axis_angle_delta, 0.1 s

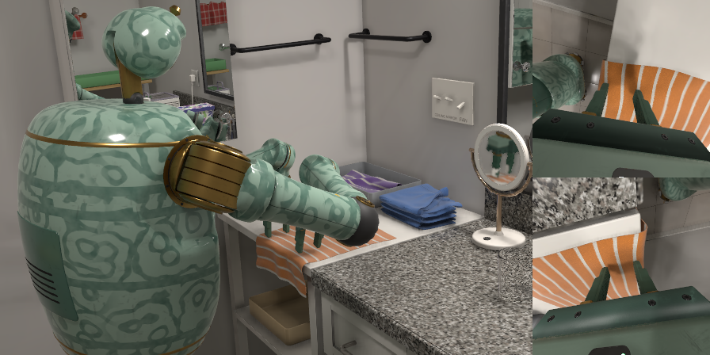R 506 24 887, 7 32 -95, -98 20 0, 42. L 533 170 883, 3 13 -99, 98 -20 0, 44. Base. Camera -528 -1093 1508, 61 74 -28, 76 -65 -7

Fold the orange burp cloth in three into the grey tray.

right position: 0.0 -0.1 -0.2
left position: 0.0 0.0 -0.2; rotation: -0.26 -0.45 0.85 0.1
base: 0.0 0.0 0.0
